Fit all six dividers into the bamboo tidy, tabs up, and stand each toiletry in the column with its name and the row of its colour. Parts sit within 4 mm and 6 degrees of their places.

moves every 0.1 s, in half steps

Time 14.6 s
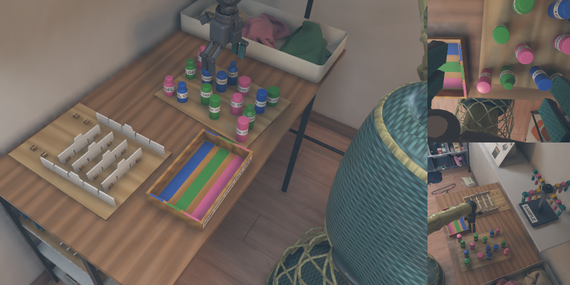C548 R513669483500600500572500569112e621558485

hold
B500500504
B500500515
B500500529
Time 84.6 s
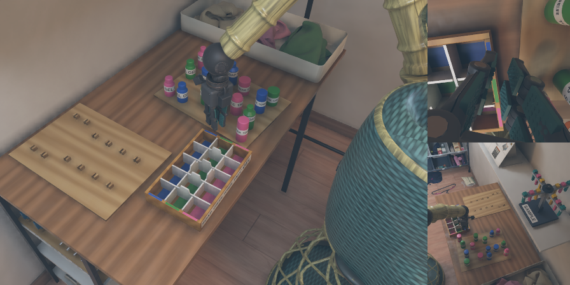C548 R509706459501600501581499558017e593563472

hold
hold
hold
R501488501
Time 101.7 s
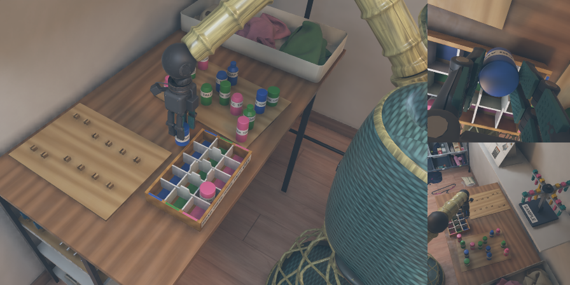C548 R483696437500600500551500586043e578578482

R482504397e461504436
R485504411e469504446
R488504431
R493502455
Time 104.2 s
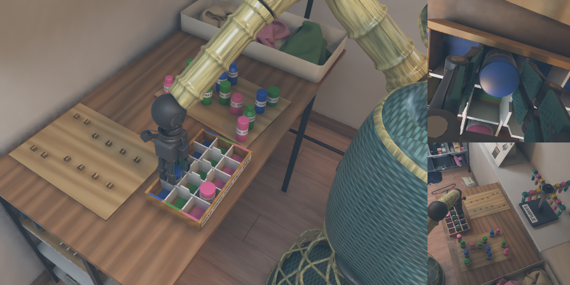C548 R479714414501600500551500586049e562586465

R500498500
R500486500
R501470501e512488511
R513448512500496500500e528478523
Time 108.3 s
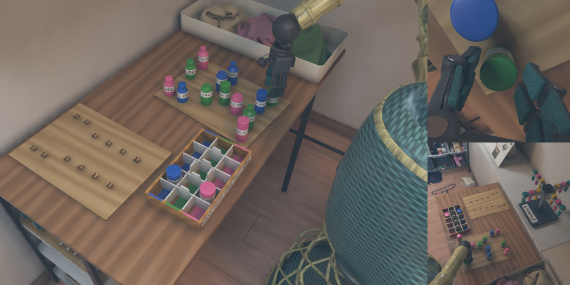C548 R561711507500600500484500599053e661593539

hold
hold
R500498500500500500487
hold
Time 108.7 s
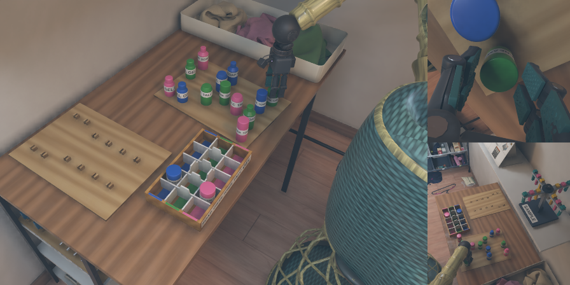C548 R561711507500600500484500599053e661593539

hold
R499500499
hold
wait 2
R500486500e508500500
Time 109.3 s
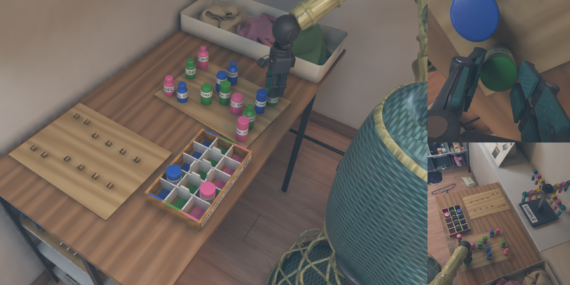C548 R561711507500600500484500599042e661593539

R500470500e515496495
R501444499e527488489
R500420497e535482483
R498402496e539476479
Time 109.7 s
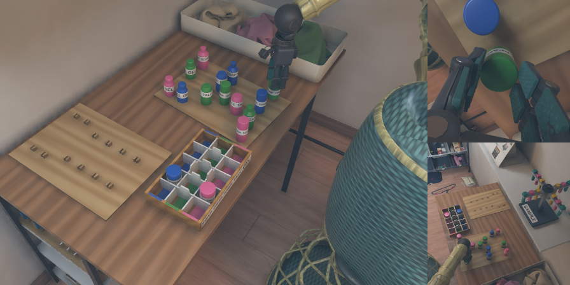C548 R561700507500600500484500599042e666591537

R494400492e529474475
R476422467501506499500e491462469
R457454437501512499500e448454465
R441482417500516500500e420450460
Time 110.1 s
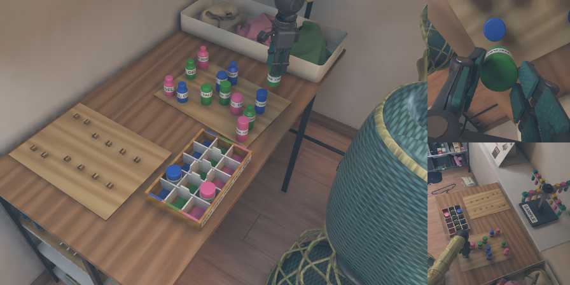C548 R557683501500600500488500599042e665583531

R440498410500518500500e408454457
R441506411500518500500e404460453
R440510410499518501500e404464450
R438508408499518501500e404468447
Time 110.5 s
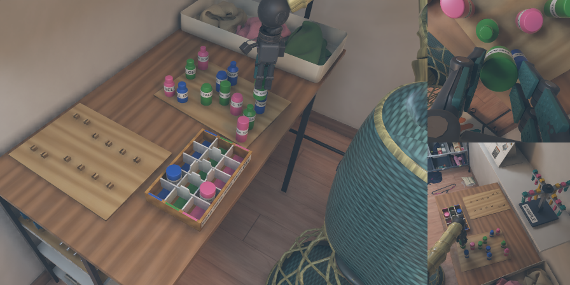C548 R543684481500600501502499600042e644573520

R438508411499518501500e407472445
R440508410499518501500e409476439
R438508408499518501500e412480436
R438508408499516501500e413484434
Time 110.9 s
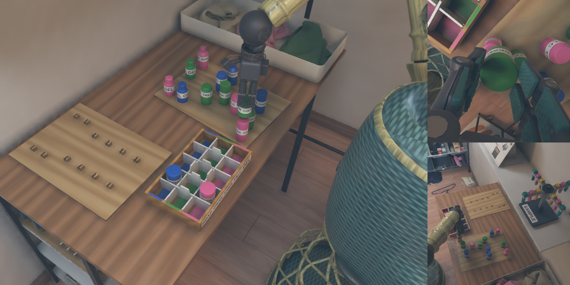C548 R530685462500600501515499599042e624567507

R440508410499518501500e416488432
R440508413499518501500e420490430
R438506411499518501500e423496430
R440506410499518501500
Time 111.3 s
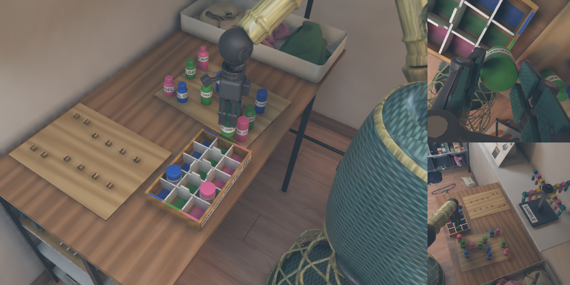C548 R517687443500600501528499596042e606565492

R438508408499518501500
R438508408499518501500e430506426
R438508411499518501500
R441508414499516501500
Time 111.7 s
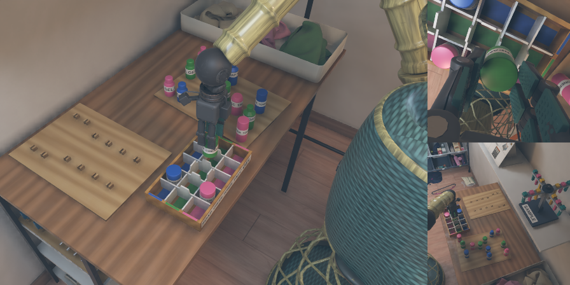C548 R503689424500600500541499591042e590566475

R445508418499516501500e444514431
R453508431499514501500e453516445
R462510447499510501500e465516456
R478514471499506501500
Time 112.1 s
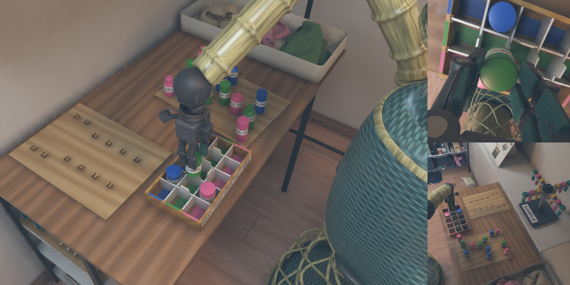C548 R492691408500600500550500587042e580569461

R493516487
hold
hold
R500500500
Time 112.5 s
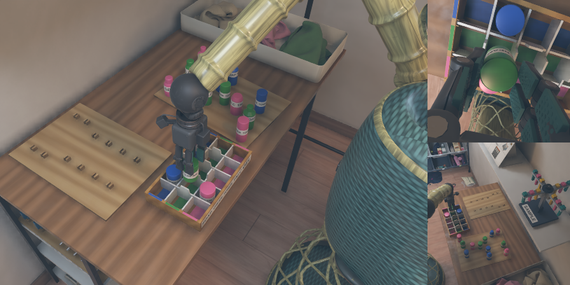C548 R491693407500600500551500586042e578570460

hold
R500502500
R500508500
R500520500
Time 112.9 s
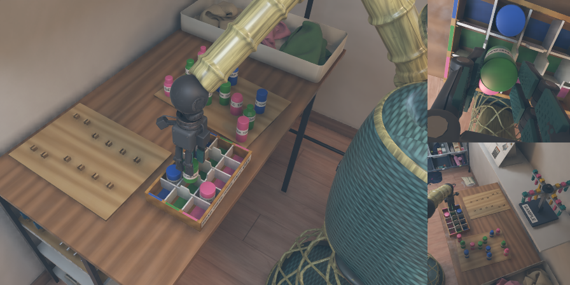C548 R491694407500600500551500586042e578570460

R500536500501502499500
R499550499
R499554499e474520492
R500550500e474520498
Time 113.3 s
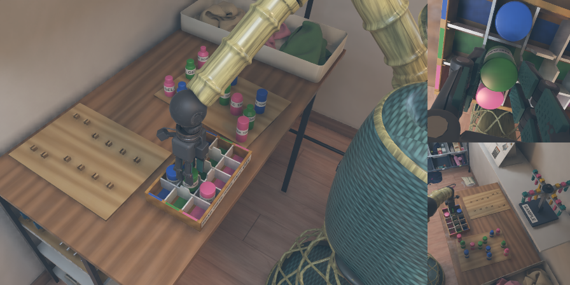C548 R491705407501600500552499586042e573574457

R500538503e480518503
R501528501e483518512
R500520500e486516517
R500512500e489514517
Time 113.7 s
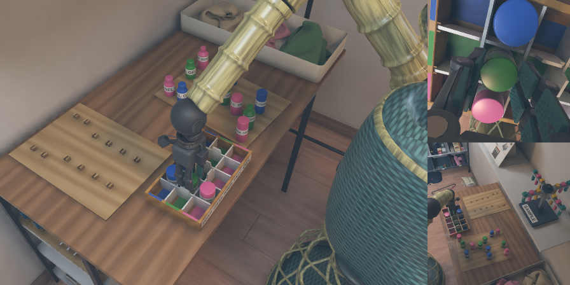C548 R491711407501600500552499586042e569577460

R500506500e495508511
Re500502503
hold
hold
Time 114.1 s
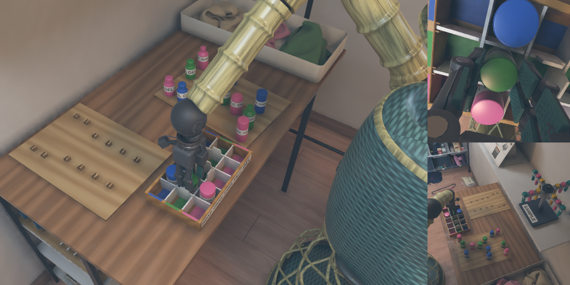C548 R491711407501600500552499586042e568578461

R500502500500500500506
hold
hold
hold
R500496500
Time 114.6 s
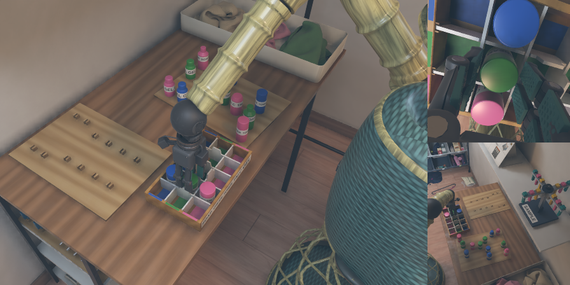C548 R491711407500600500551500586048e568579461

R501486501
R503474506500500500512
R512462528
R523460555e541478547
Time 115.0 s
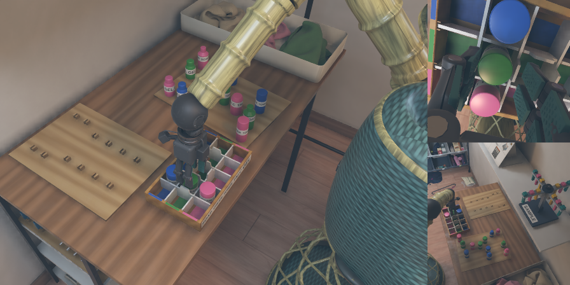C548 R492706409500600500552499586060e572576463

R530474578e547482564
R536492592e546486568
R538498597e549488568
R538498597e548490565
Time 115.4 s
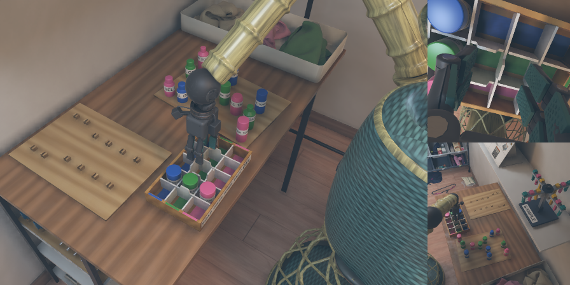C548 R500703428500600500551500586060e582572477

R539500598e550492564
R539500598e553494564
R538500597e554496559
R537498598e557498559
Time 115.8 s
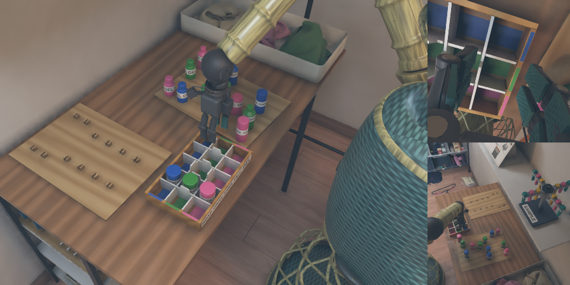C548 R509703449500600500551500586060e594571492

R538498597e558500558
R539498598e558502558
R539498598e560504556
R538498597e559508554
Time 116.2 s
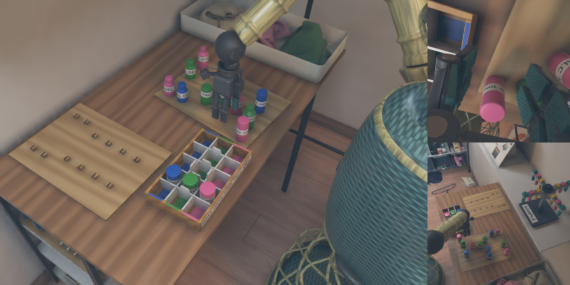C548 R518703471500600500551500586060e607572505

R538500594e561510549
R535500588e556510545
R530500576
R523498557
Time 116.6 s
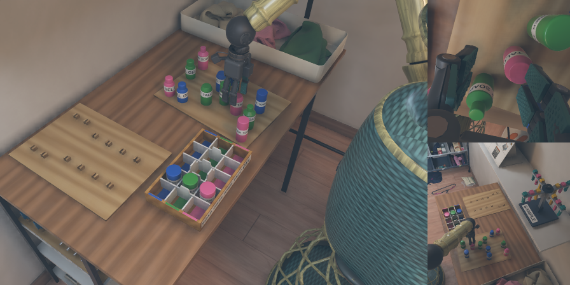C548 R525703490500600499551500586060e620575515

R515500539
R509498522
R503500511501500501500
hold
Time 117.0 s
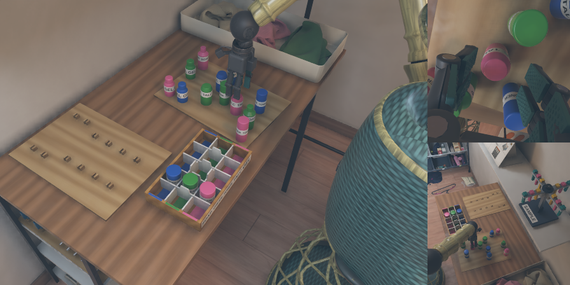C548 R528703496500600500551500586060e624575517

hold
hold
hold
R501506493500500500490
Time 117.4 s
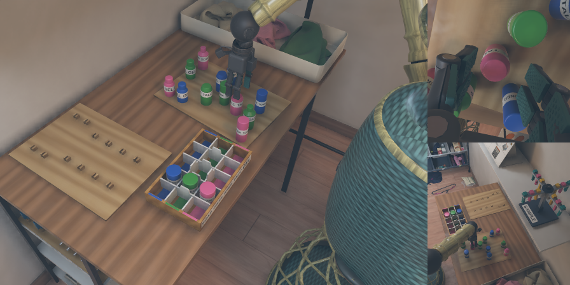C548 R528703496500600500551500586060e624575517

R501514490
R501524493e486510506
R500530497
R500534500
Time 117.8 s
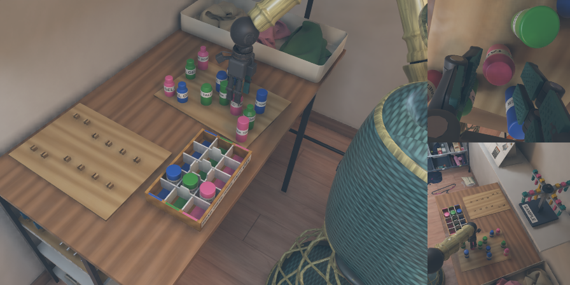C548 R528707494500600500551500586050e621576518

R499532499
R499522499
R500514500
R503508500
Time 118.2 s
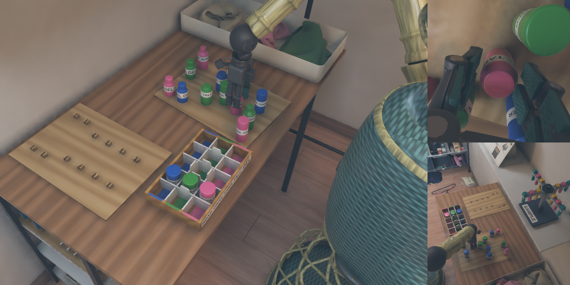C548 R528713494500600500551500586050e618578518

hold
R499500499
R499500499500500500487
hold
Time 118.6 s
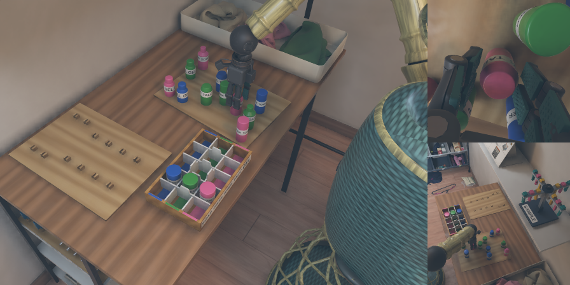C548 R528713494500600500551500586047e617578517

hold
hold
hold
R500498500500500500496
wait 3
R500488500
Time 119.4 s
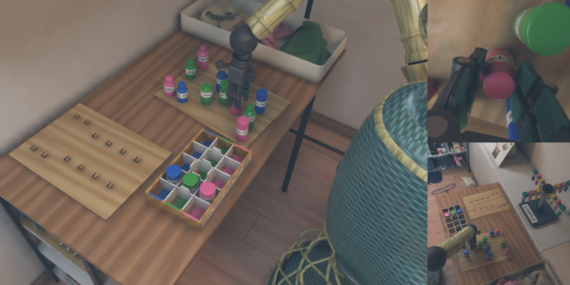C548 R528713494500600500551500586040e618578518

R500472500
R501448499e530488501
R500426497e541484497
R500412492e542478490
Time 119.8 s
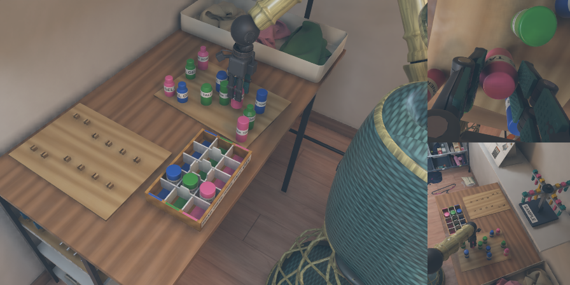C548 R528703494500600500551500586040e624575517

R498410479e536474482
R493436446
R489470415
R486492401e462478453
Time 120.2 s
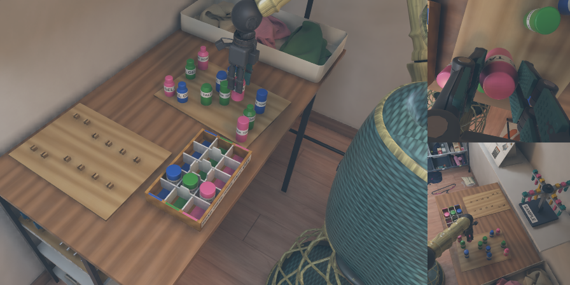C548 R527689484500600500551500586040e626568510

R486498399e458482454
R489500398e456484453
R487500397
R487500397
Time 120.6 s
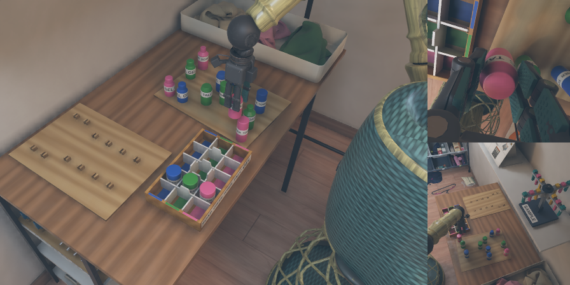C548 R524689462500600501551499586040e617564498

R487500397
R487500397e458490446
R487500397e458494449
R487504403
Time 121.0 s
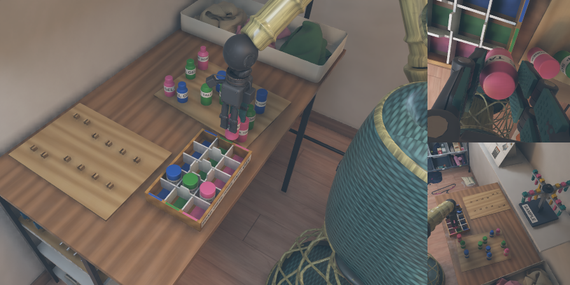C548 R521689439500600501552499586040e607561485

R488510411
R493524435
R495536462
R498534484
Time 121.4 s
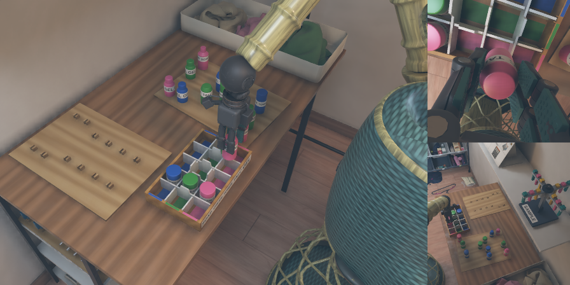C548 R519694425500600501552500586040e599561474

R500524497
R500510500
R500502500
hold
hold
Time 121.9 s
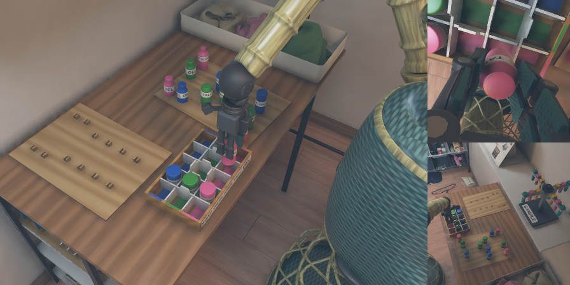C548 R519697424500600500551500586040e596561474

R501512499e492508506
R501528499500498500500e482512502
R500548500e470516491
R499560499e461518485
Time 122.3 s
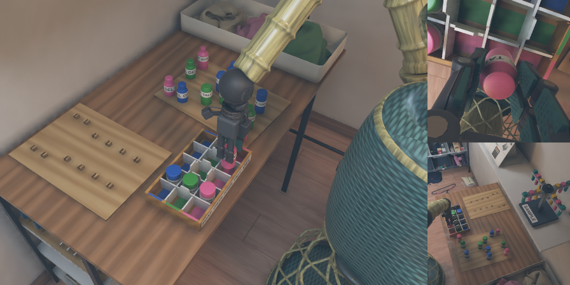C548 R519703424500600500551500586040e593564474

R500556500
R500542500
R501528499
R500518500
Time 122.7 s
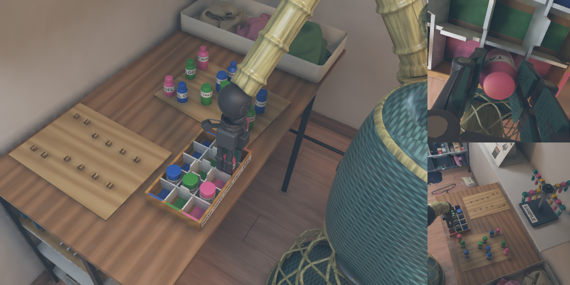C548 R519713424500600500551500586040e586567470

R500508500
hold
hold
R500504500500500500510
R500504500500500500506
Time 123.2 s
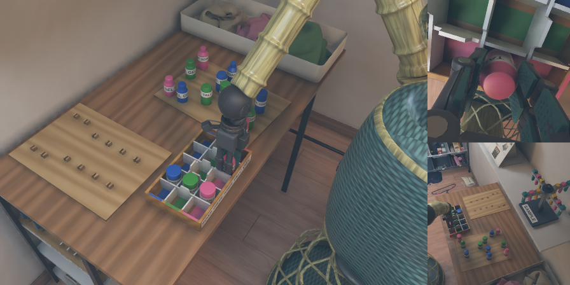C548 R519713424500600500551500586041e586567470

hold
hold
R501492499
R500480500
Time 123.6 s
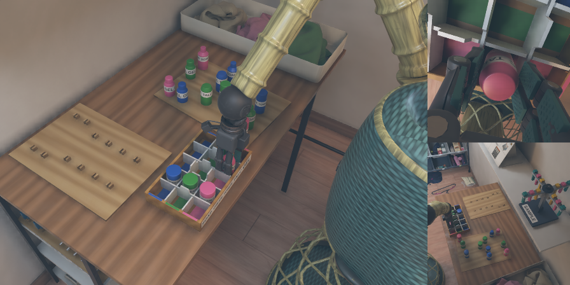C548 R519713424500600500551500586046e586567470

R500458506500502500500
R500432517500506500500e546480530
R498434540500516500514
R498464569499528499500
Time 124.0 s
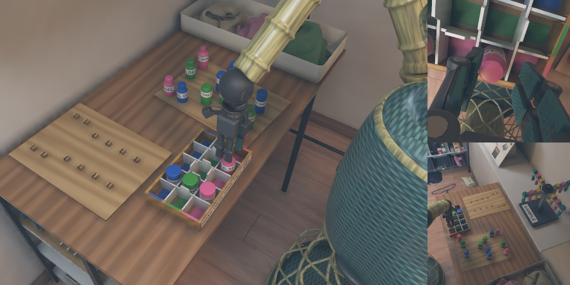C548 R519701428499600500556500583047e595563475

R494490588499534499500
R493498595500536500500e526498528
R496498595501538499500e525498526
R497500593501538499500e520500522
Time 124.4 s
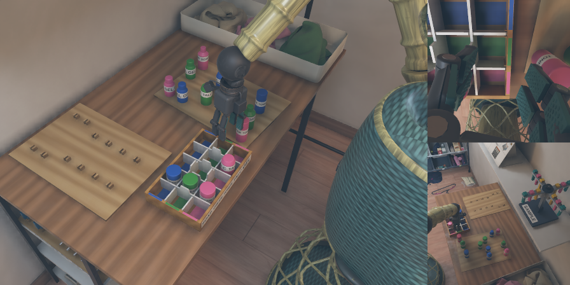C548 R518700448500600499576500565060e601562482

R494500594501538501500e520500519
R493500595501538501500
R496500595501536499500
R496500595501536499500
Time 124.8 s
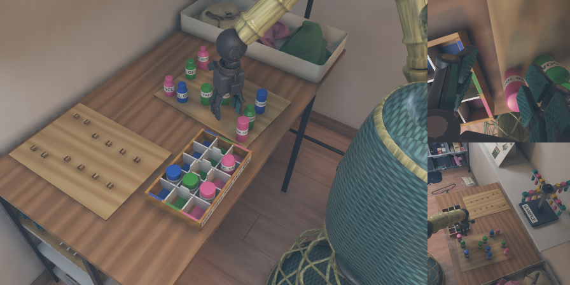C548 R517700469500600499591500541060e605563487

R494500594501536501500
R494500594501538501500e509506520
R496500595503538500500e506508522
R496500595501538499500e503508520
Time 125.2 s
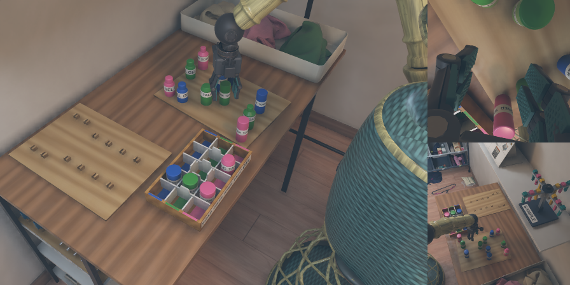C548 R516700490500600500599500514060e608564492

R494500594500536500500
R494500594500536500500
R495500592503536500500
R495500589503536500500e496512516
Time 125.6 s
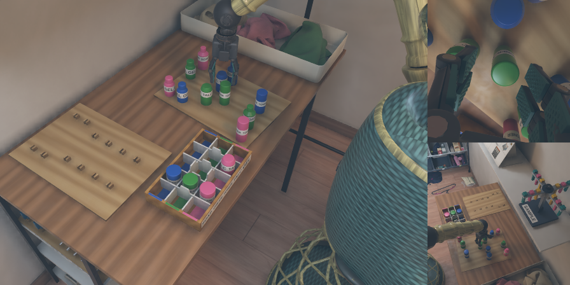C548 R515701511500600499599500486060e607566496

R494500579501532501500e496514518
R496500568500526500500e495512514
R498504548501518499500e492508509
R498510523503510500500
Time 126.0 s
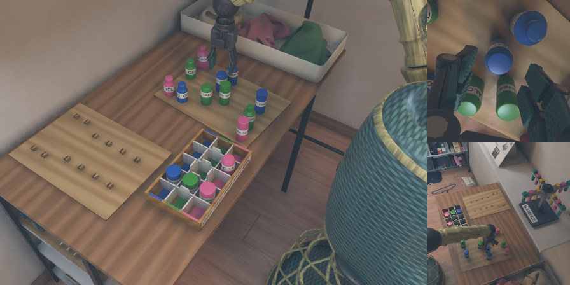C548 R515701525500600499594499466060e607569500

R499512507501504501500
hold
hold
hold
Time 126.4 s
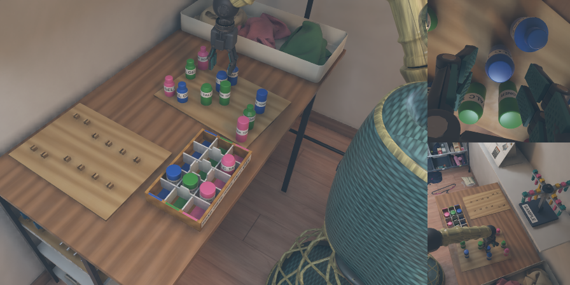C548 R515703527500600500594500465060e606570500

hold
hold
R501508496500500500490
R501518493
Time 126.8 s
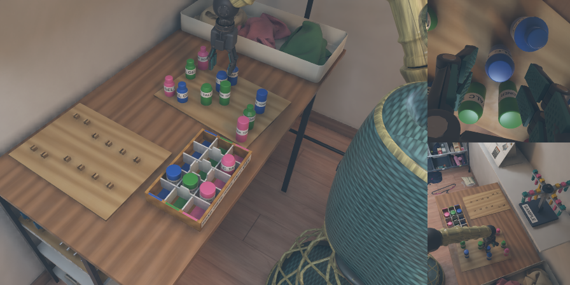C548 R515703526500600500594500465056e605570500

R501526493
R500530497
R500532500
R500530500
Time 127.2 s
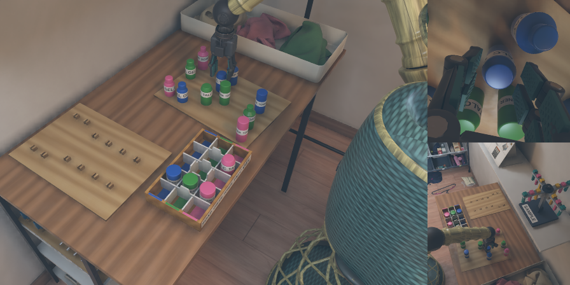C548 R515709525500600500594500465050e602572501

R501524499
R501516499
R500508500
hold
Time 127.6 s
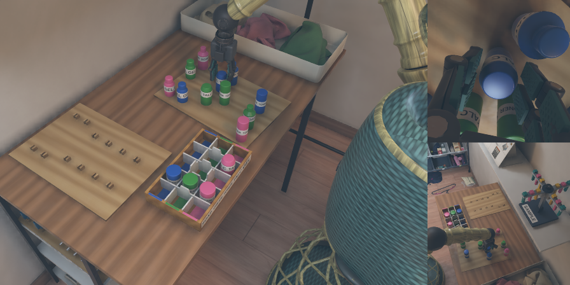C548 R515713525500600500594500465050e600574501

hold
R500498500500500500487
hold
hold
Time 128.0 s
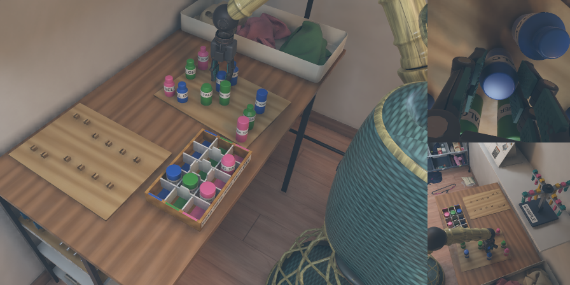C548 R515713526500600500594500465040e600574501

hold
hold
R500500497500500500497
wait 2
R500500500
R500498500
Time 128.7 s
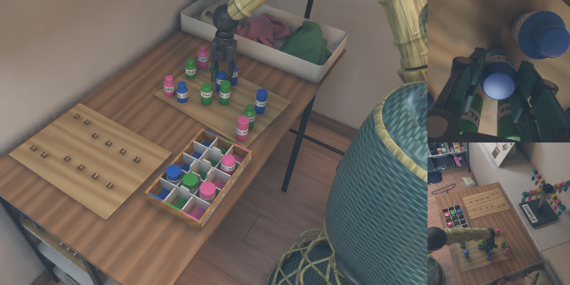C548 R515713525500600500594500465040e600574501

R500486500e509496503
R500470500e516490498
R500442500e528478491
R501418499e538470483
